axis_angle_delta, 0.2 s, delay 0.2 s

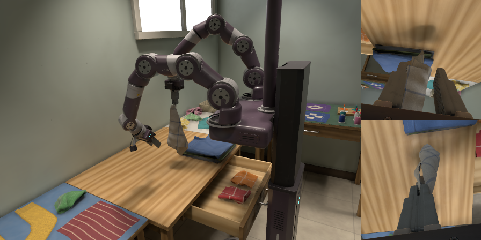R 450 -57 1159, 2 -1 -100, -100 -5 -2, 2. L 456 145 992, -6 -67 -74, 100 -9 0, 39. Base. Camera -282 989 1485, 53 -78 -32, -84 -54 -7

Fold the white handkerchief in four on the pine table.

right position: 0.1 -0.1 -0.1; rotation: -0.20 -0.31 0.93 12.1; gripper: 0.5
left position: 0.0 0.0 0.0
